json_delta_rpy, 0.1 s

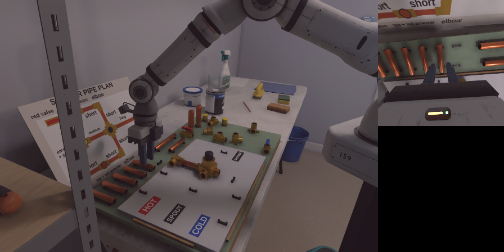R 563 -424 79, 0 0 -100, -86 -52 0, 26. Base. Camera 832 246 509, -49 -77 -40, -85 52 3

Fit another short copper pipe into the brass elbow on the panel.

{"arm": {"position": {"x": 0.0, "y": -0.1, "z": -5.0}}}
